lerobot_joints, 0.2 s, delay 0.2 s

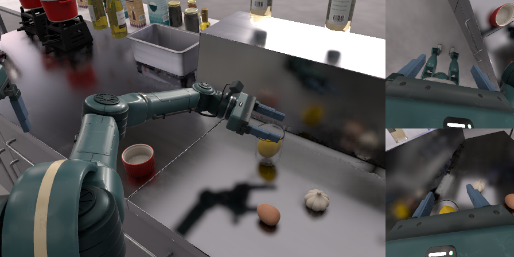R joints 83 -7 107 57 6 59 103, 475 -602 133, -37 -88 -31, -92 40 -2, 78. L joints 120 16 -91 101 -60 91 -94, 353 -3 303, 0 0 -100, 0 -100 0, 110. Torso joints 465. Camera -226 -360 689, 80 -3 -60, -9 -99 -7
{"right_j1.pos": 82.6, "right_j2.pos": -6.6, "right_j3.pos": 107.2, "right_j4.pos": 56.8, "right_j5.pos": 6.0, "right_j6.pos": 58.7, "right_j7.pos": 102.9, "right_grip.pos": 71, "left_j1.pos": 120.4, "left_j2.pos": 15.9, "left_j3.pos": -91.0, "left_j4.pos": 101.2, "left_j5.pos": -59.9, "left_j6.pos": 91.5, "left_j7.pos": -94.4, "left_grip.pos": 100, "t1.pos": 465.1}

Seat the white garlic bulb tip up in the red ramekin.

{"right_j1.pos": 89.7, "right_j2.pos": -0.1, "right_j3.pos": 113.4, "right_j4.pos": 60.7, "right_j5.pos": 13.5, "right_j6.pos": 60.3, "right_j7.pos": 97.7, "right_grip.pos": 71, "left_j1.pos": 120.4, "left_j2.pos": 15.8, "left_j3.pos": -90.9, "left_j4.pos": 101.2, "left_j5.pos": -59.9, "left_j6.pos": 91.5, "left_j7.pos": -94.4, "left_grip.pos": 100, "t1.pos": 464.4}
